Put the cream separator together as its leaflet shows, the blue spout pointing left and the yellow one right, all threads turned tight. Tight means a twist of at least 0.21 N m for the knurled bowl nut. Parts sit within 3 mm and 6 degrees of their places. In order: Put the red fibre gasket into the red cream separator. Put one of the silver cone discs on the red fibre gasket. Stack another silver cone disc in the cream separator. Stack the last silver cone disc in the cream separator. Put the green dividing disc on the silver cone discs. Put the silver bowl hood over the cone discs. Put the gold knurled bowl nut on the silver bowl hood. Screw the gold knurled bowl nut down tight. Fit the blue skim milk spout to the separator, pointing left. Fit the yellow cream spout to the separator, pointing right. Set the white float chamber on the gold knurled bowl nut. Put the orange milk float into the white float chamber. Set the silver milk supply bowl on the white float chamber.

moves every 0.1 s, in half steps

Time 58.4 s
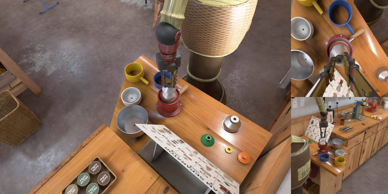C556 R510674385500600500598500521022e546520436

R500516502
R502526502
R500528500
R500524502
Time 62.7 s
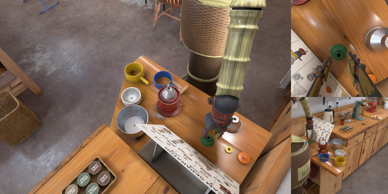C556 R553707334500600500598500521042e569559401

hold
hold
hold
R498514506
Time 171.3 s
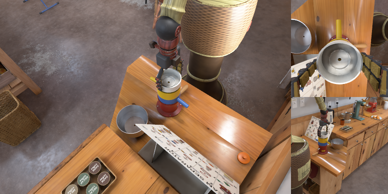C556 R510669385500600500567500575111e548518439

R500506502
R500506502
R502506502
R502506502
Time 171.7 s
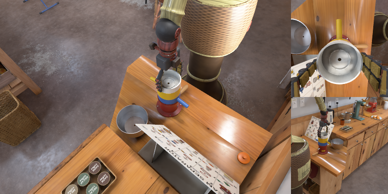C556 R509670385500600500567500575111e548519439

R502508502
R502496502
hold
hold
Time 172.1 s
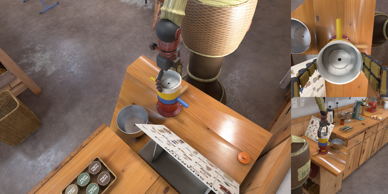C556 R510671385500600500567500575111e547520438

hold
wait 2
R500496502500500500521
hold
hold
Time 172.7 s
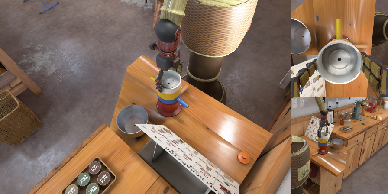C556 R509671385500600500567500575111e547520438

hold
hold
hold
R502498502
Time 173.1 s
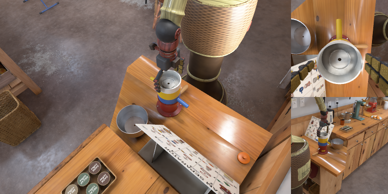C556 R509671385500600500567500575132e547520438

hold
hold
hold
R500472502500500500460
R504446500500500500460
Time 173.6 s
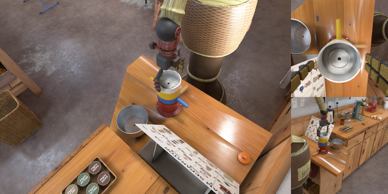C556 R509668385500600500567500575132e548519439

R518424484500500500460
R540424467500500500500
R559450445500500500460
R575486431500500500460
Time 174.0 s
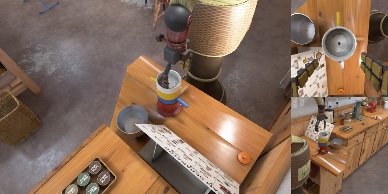C556 R519656377500600500567500574110e555512441

R579514425500500500460
R579528425500500498460
R577536431500500498460
R575538433498500498460
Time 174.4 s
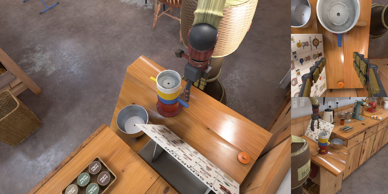C556 R535662361500600501567500574072e562517430

R573542435498500500460
R573544435498500500466
R571548435
R569550435
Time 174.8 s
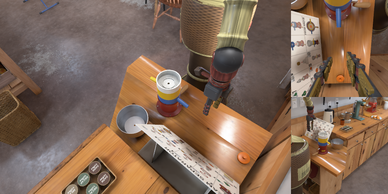C556 R550672347499600501567500574036e569527419

R569552435
R569554437
R567556439
R567556439
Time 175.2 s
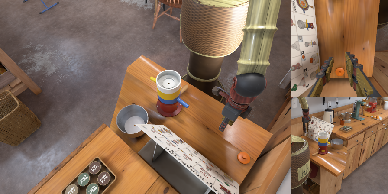C556 R565684333499600501567500574034e576540408

R567558439
R565560439
R563562441
R563562443
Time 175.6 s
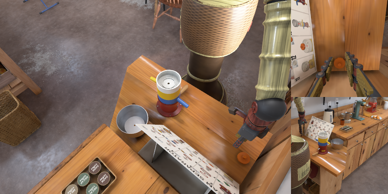C556 R579697320499600501567500574034e584557399

R555558451
R543550459
R528538474
R516526486
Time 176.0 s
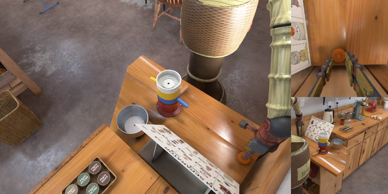C556 R588708312499600501567500574034e590572394

R506512496
hold
hold
hold
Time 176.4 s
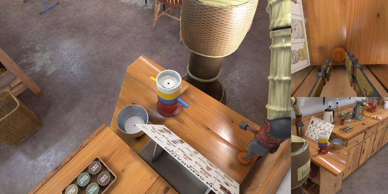C556 R588709311499600500567500574034e590574394

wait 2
R498496502
hold
R498494504
hold
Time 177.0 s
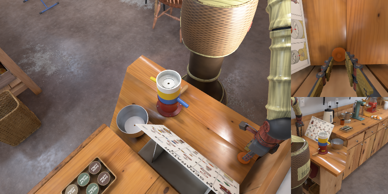C556 R588709311499600500567500574034e590574394

hold
hold
R498512502
R498528502
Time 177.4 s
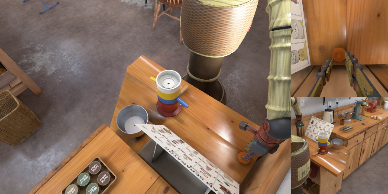C556 R588710311499600500567500574034e590575394

R498536504
R498530502
R498520502
R500512506
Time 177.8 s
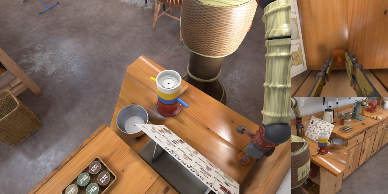C556 R588717311500600501567500574034e590582393

R500502502
hold
hold
hold
R500496504500500498474
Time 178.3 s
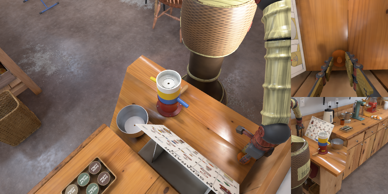C556 R588718311499600500567500574034e590582393

hold
hold
hold
hold
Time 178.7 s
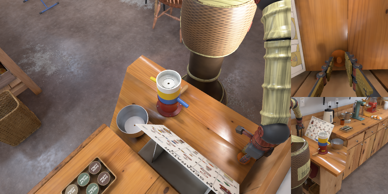C556 R588718311500600500567500574029e590582393

hold
hold
hold
hold
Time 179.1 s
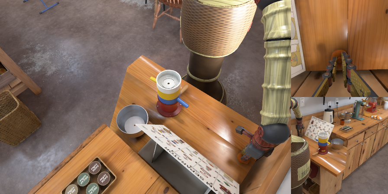C556 R588718311500600500567500574012e590582393

hold
R496482504
R494458508
R482430518
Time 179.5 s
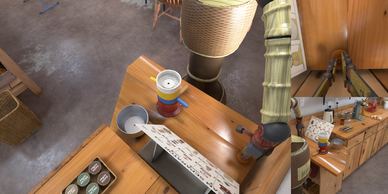C556 R587715312500600500567500574012e589579394

R464414536
R449408551
R441412559
R437418561
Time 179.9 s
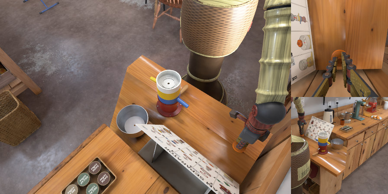C556 R578697321501600499567501574012e584558399

R435424563
R433426565
R433428567
R431428569502500502500
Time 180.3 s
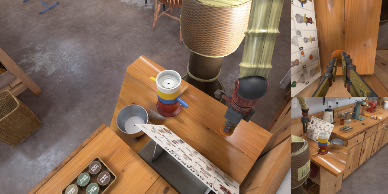C556 R564682333501600499567500574012e576540409

R429432569
R429434569
R429436571
R427438573
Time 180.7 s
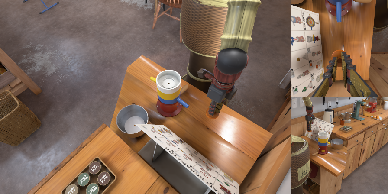C556 R550669348500600499567501574012e570526420

R425440573
R423444573
R423446573
R423452575
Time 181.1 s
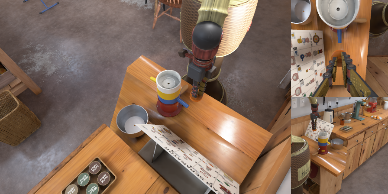C556 R534658362500600499567501574012e563515432

R421456577
R419466581
R417478581
R427504571
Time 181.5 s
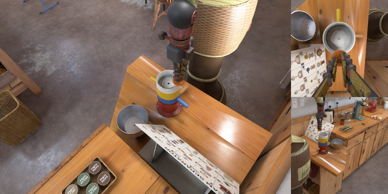C556 R517651378500600499567500574012e556509443

R447534553
R468548530
R486544512
R500526504
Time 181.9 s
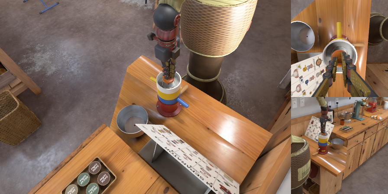C556 R509659385501600500567499574012e550513443

R504510504
hold
hold
hold
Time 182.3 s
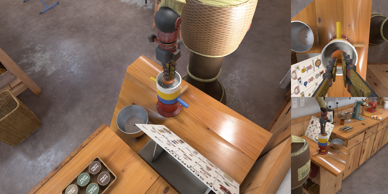C556 R509661386500600500567500574012e550514443

R500500500
R500504500
R502508500
R502508502
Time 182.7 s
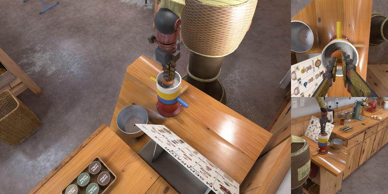C556 R509662386500600500567500574012e550515442

R502508502
R500506502
R500506502
R500506502
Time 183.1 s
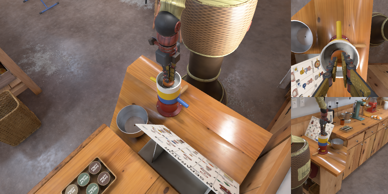C556 R509665386500600500567500574012e549516441

R502508502
R502508502
R502506502
R502496502
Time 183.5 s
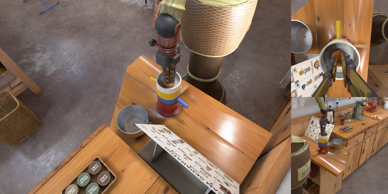C556 R509666386500600500567500574012e549517440

hold
hold
R500498502
hold
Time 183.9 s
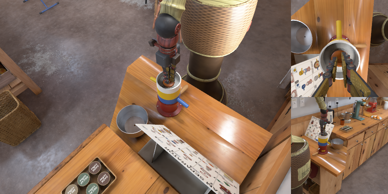C556 R509666385500600500567500574012e549517440

hold
R502496502500500500518
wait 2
R500498502
hold
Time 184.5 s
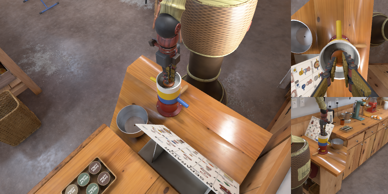C556 R509666385500600500567500574020e549517440

hold
hold
hold
R502494502
R498474500
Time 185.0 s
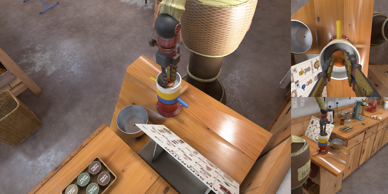C556 R509666386500600500567500574030e549517440

R492452498
R466438490
R440440483
R416462473
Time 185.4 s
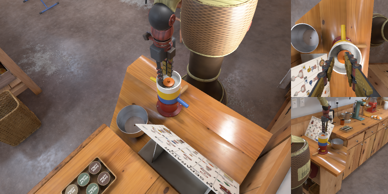C556 R503655383500600500567500574030e548513443

R406490469
R410528471
R422554475
R440576483
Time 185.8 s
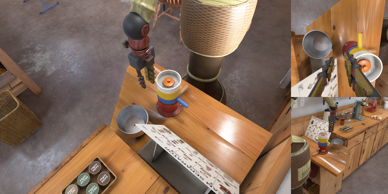C556 R484660377501600501567499574030e537524437

R456588487
R472596492
R482600496
R490592498
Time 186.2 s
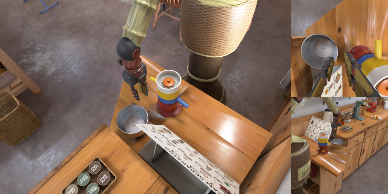C556 R476679374501600501567499574030e528540431

R496580498
R500556498
R504538502
R504516502
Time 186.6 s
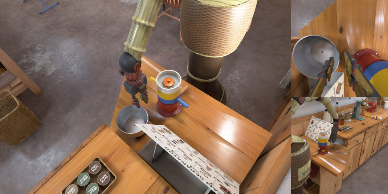C556 R475693374501600500567499574030e525550429

hold
hold
hold
R502498500
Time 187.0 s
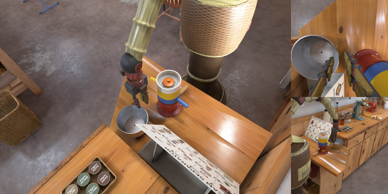C556 R475694374500600500567500574030e525550428

hold
R504498500
R506496498
hold
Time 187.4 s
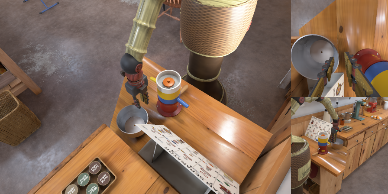C556 R475694373500600500567500574030e525551428

R504496500
hold
hold
R502520498
R504544496
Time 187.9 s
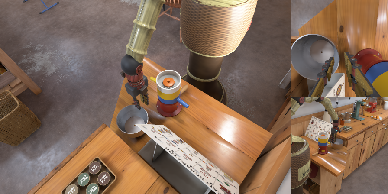C556 R475697373500600500567500574030e525552428

R506556496
R502548496
R504536500
R504522504
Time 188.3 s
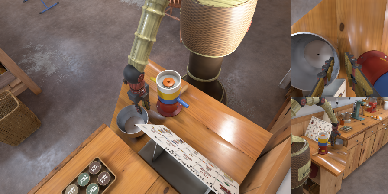C556 R476707372500600500567499574030e524561425

R502508502
hold
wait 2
R502496500500500500470
hold
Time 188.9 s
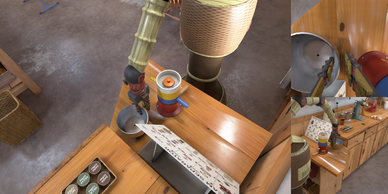C556 R475708372500600500567500574030e523562425

hold
hold
hold
hold
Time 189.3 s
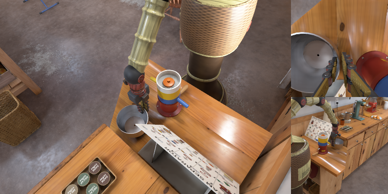C556 R475708372500600500567500574009e523562425

hold
hold
R504496502500500500500
hold
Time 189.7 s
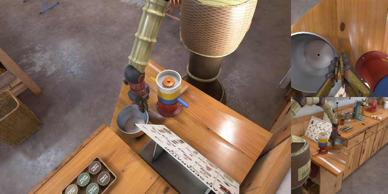C556 R475708372500600500567501575003e524561425

R504484504
R504460504
R502428502
R502400500
